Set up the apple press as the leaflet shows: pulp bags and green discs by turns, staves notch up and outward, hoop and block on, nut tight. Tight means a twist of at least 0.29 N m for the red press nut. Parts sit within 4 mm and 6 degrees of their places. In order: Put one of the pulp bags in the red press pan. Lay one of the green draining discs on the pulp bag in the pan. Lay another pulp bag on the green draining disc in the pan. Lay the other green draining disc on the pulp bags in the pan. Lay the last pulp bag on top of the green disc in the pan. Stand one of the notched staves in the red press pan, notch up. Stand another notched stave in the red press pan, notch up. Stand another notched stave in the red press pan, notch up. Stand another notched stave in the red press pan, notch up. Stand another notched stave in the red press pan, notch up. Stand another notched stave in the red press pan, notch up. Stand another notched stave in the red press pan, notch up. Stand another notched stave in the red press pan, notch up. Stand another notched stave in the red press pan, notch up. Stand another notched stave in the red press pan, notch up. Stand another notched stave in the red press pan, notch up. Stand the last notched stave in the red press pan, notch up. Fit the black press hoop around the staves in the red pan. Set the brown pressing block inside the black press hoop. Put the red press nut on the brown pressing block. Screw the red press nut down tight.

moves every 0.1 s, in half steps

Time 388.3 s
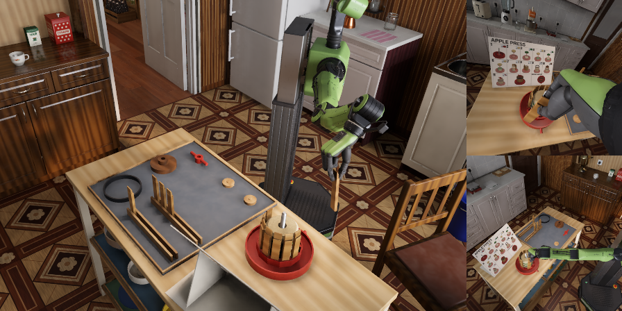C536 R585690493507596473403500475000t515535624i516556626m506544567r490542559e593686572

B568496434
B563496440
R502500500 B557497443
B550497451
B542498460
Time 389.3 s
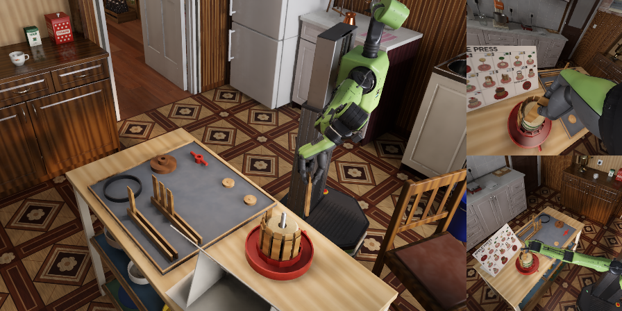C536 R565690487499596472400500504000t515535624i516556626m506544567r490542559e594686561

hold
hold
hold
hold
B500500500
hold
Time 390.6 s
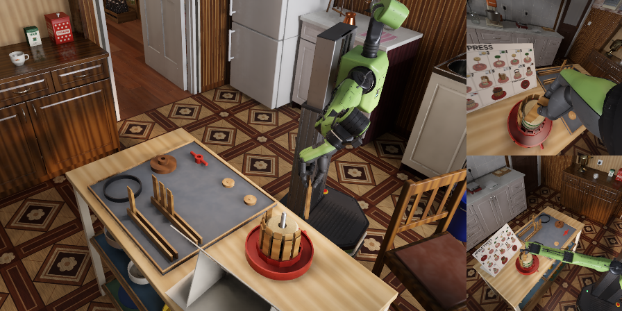C536 R566694487497596471401500512000t515535624i516556626m506544567r490542559e595687561

R511544496496526501500
R509550496496526501500
R505556497498524502500
R503564495500522502500
R501570494502516502500
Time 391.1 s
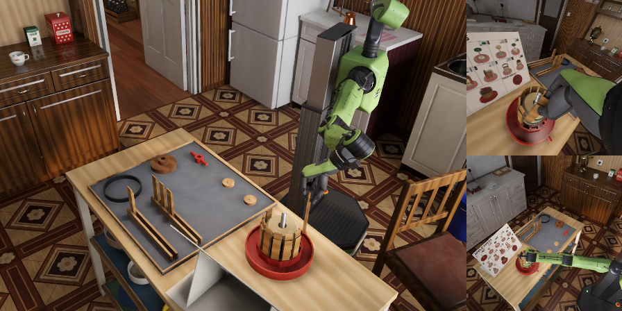C536 R567709485489595471406499533000t515535624i516556626m506544567r490542559e598692559

R498574492506510501500
R497572495506506499500
R497564496506504499500
R498550498506502499500t501507499i501493498m500500499
R498534500t501506499i501494498
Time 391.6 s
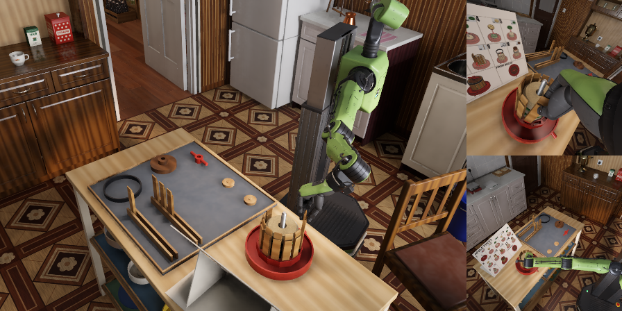C536 R566726484489597477407498537000t515535624i516556626m506544567r490542559e602697558

R498518500
hold
R500500502500500500500
hold
hold
hold
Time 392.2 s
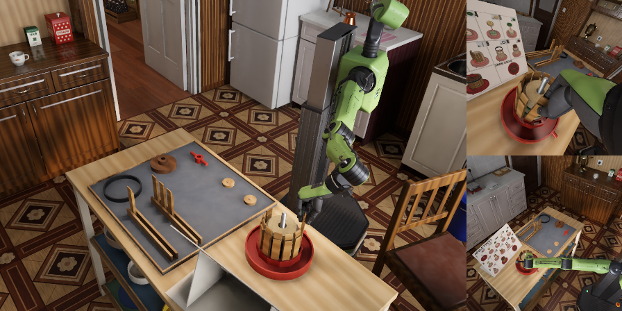C536 R566727484489597478407498537000t515535625i516556626m506544566r490542559e603697558

hold
hold
R498500500
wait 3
R502500500500498500500
R502502500502496498500
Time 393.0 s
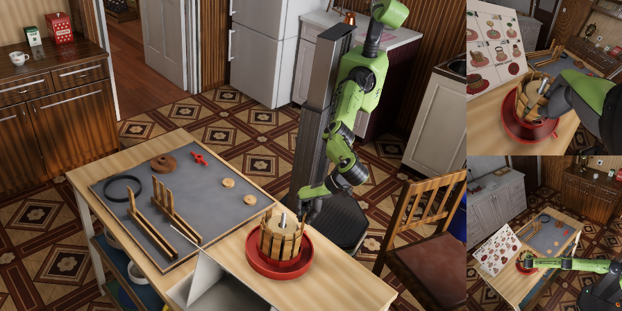C536 R566727484489597478407498537000t515535625i516556626m506544566r490542559e603697558

R500508498
R500512500502498498500
R502508502504500497500
R503502505
R505498505502500500500
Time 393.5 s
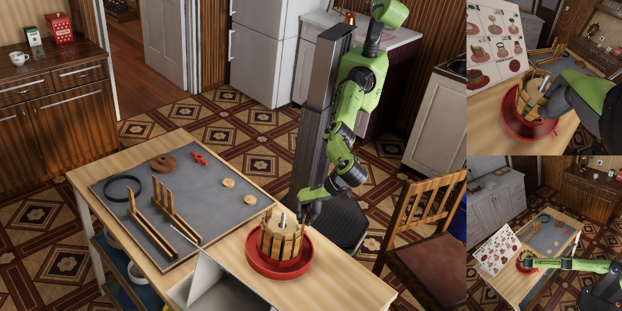C536 R566729484491598480406499535000t515535625i516556626m506544566r490542559e603697558

R507500505502500500500
R505504503502500500500
R502508500
R496508493496500501500
R493506487492498502500
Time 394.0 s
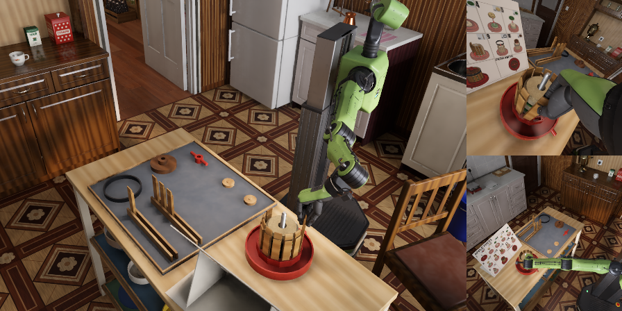C536 R566731484491598480406499535000t515535625i516556626m506544566r490542559e604697558

R491508486492498502500
R494510489494498501500
R496506493496500501500
hold
hold
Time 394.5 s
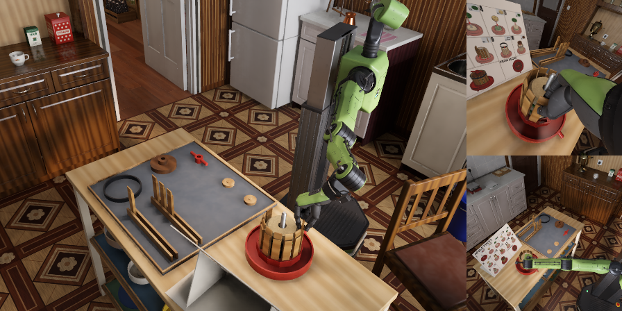C536 R565732481491597476406500534000t515535625i516556626m506544566r490542559e604698558

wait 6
Rt500503499i500497499
Rt500501500i500499500
Rt500499500i500501500
Rt500497500i500503500
Rt500496500i500504500
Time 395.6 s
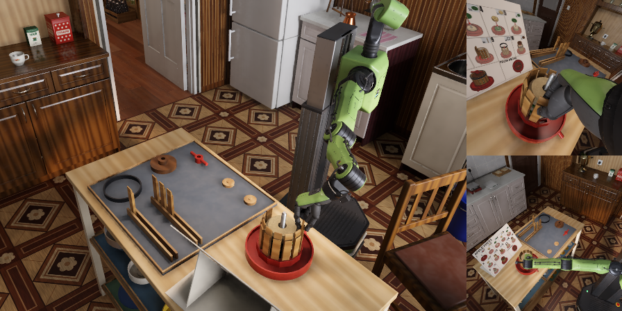C536 R565732481491597476406500535003t515533625i516557626m506544566r490542559e604698558

Rt500494500i499508500m500500502r500499501
Rt500497500i499506500m500499503r500499504
Rm500498504r500499505
Rm500499504r500499504
Rr500499503
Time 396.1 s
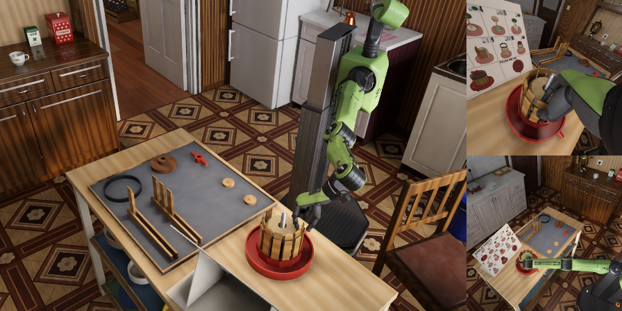C536 R565732481491597475406500535010t515529625i515564626m507542571r490541564e604698558

R502492500m500500502
R502476500498498500500m500500502
R500464500498496500500m500501502
R500460502498496500500
R500470502500496500500
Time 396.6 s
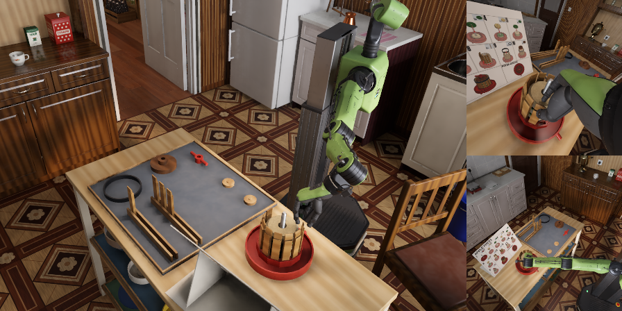C536 R565726481491596474405500533010t515529625i515565626m507543574r490540566e603696558

R500484502500498500500
hold
R500500500
hold
R506494499500496500500t500497500i500503500
R519482492502488498500
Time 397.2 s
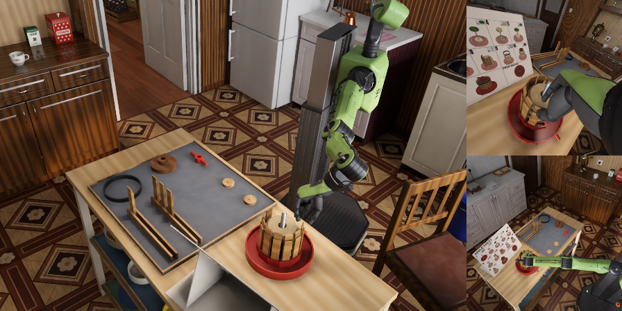C536 R565724481491596474405500531011t515528625i515565626m507543574r490540566e602696558

R534478487504478497500
R549484480505470497500
R558496476507466496500
R566506472507464496500
R568514472507464496500
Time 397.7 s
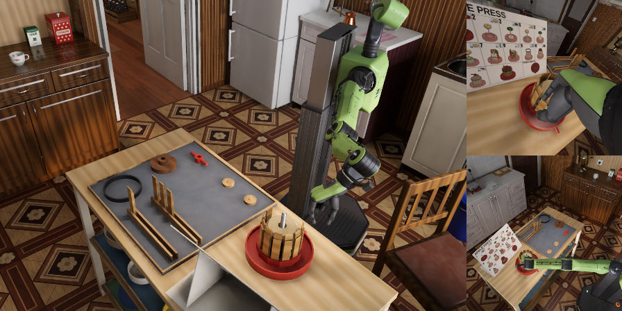C536 R578721476501598478400502505015t515526625i515567626m507544574r490540566e606697557

R570514471505464497500
R570512473506464499500
R572510475506464499500
R573510477504464499500
R575508476504464499500
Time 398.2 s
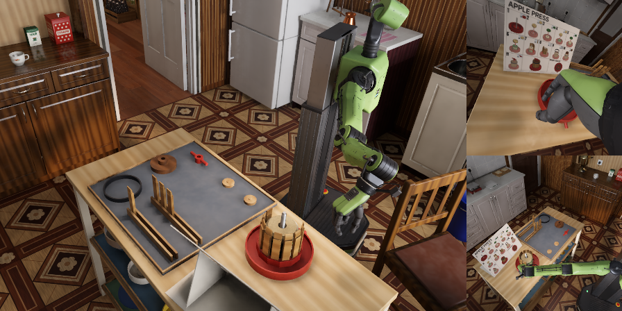C536 R595725470508599485403504476015t515526625i515567626m507544574r490540566e614700555

R575506478502464500500
R576502480502464500500
R576500482502464502500
R578498484500464502500
R578496484500464502500
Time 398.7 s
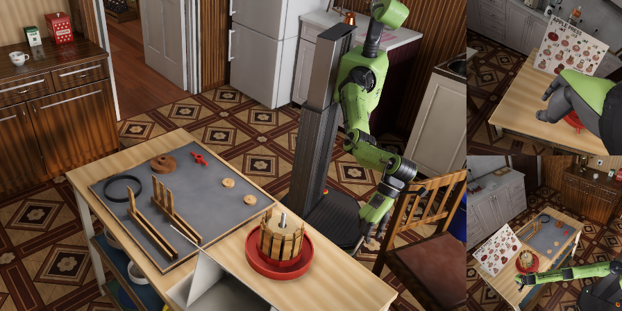C536 R617726465511599491418504443015t515526625i515567626m507544574r490540566e622702554

R579494486498464502500
R579492488498464502500
R580490490499464504500
R580488490497464505500
R580486492495464505500
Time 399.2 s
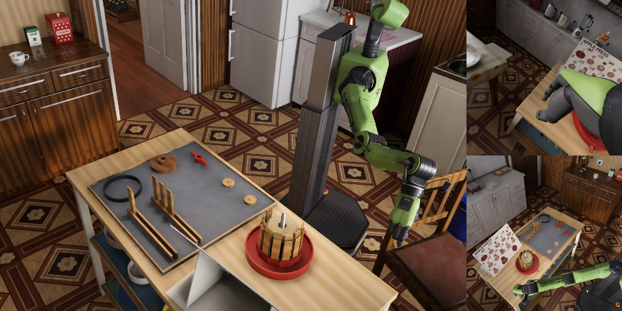C536 R638724462510599493440501420015t515526625i515567626m507544574r490540566e632703553

R574486493495468505500
R560486496496474503500
R540490498496482503500
R518494498
hold
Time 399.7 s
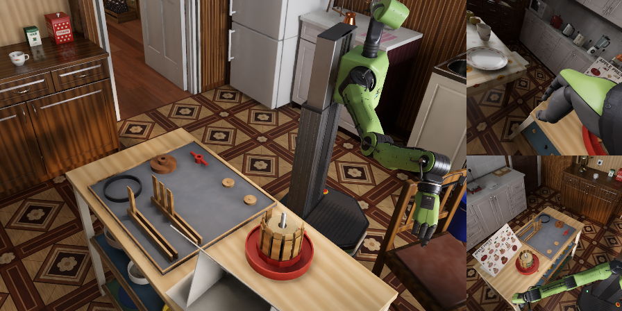C536 R651721461508599492458496410015t515526625i515567626m507544574r490540566e637703553

hold
R500500500
B498500501
B493500504
B485500508
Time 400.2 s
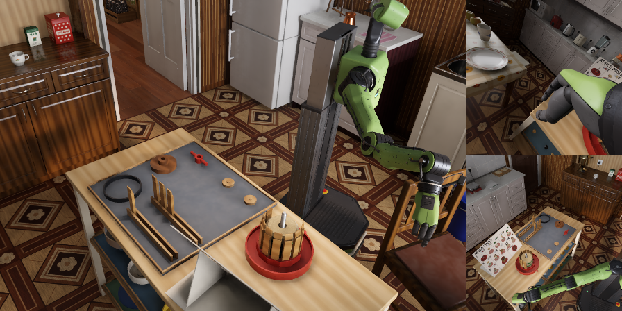C536 R651721461508599492458496409015t515526625i515567626m507544574r490540566e637703554

B476500513
B468500517
B460499522
R500498502 B452499526
B446499529
